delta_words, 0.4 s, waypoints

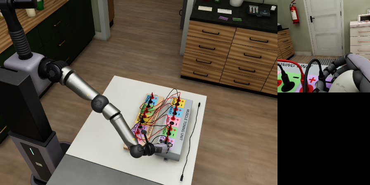R 156 1087 743, 39 53 75, 91 -10 -40, 1, tips 16 29 90, 16 47 92, 5 38 52, -8 37 46. Base. Camera 1185, 0 69 72, 100 -1 0

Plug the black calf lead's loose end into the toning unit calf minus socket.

R left 2 down 10 tipnear 2 tipright 5t502524484i505478481m500500500r500500500 B500500500
